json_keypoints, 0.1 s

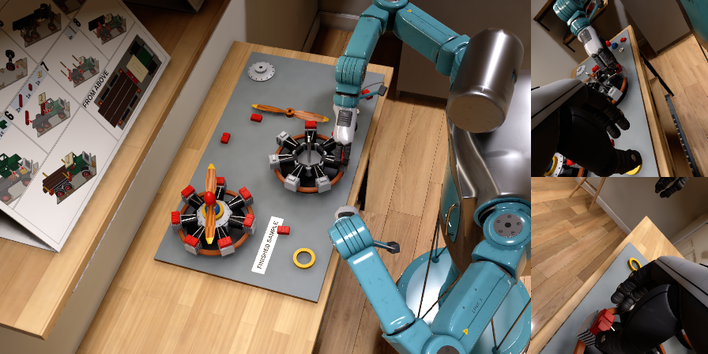R 411 -117 121, 1 1 -100, 24 97 2, 39, tips 16 20 125, 22 74 126, 4 74 126. L 418 203 214, 0 0 -100, -7 100 0, 28, tips 15 -25 125, 22 -68 126, 4 -68 126. Base. Camera 491 908 1427, 8 -59 -81, -100 -3 -7
{"right": {"points": [409.0, -118.4, 240.6, 403.8, -145.7, 120.2, 417.7, -88.1, 121.1], "thumb": [15.7, 20.0, 124.6], "index": [21.7, 74.4, 125.7], "middle": [4.5, 73.9, 125.7]}, "left": {"points": [418.4, 202.5, 334.4, 416.3, 226.7, 214.5, 419.9, 178.6, 214.4], "thumb": [14.9, -25.0, 124.8], "index": [21.7, -68.4, 125.8], "middle": [4.1, -68.1, 125.7]}, "base": [0.0, 0.0, 0.000]}

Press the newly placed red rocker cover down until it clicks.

{"right": {"points": [415.0, -101.2, 242.8, 408.1, -130.2, 122.7, 422.3, -71.6, 122.9], "thumb": [15.8, 19.0, 124.6], "index": [21.7, 74.3, 125.6], "middle": [4.5, 73.4, 125.6]}, "left": {"points": [418.6, 202.4, 334.3, 416.4, 226.8, 214.4, 420.0, 178.4, 214.3], "thumb": [15.2, -24.9, 124.4], "index": [21.6, -68.5, 125.8], "middle": [4.2, -68.1, 125.6]}, "base": [0.1, 0.0, 0.000]}
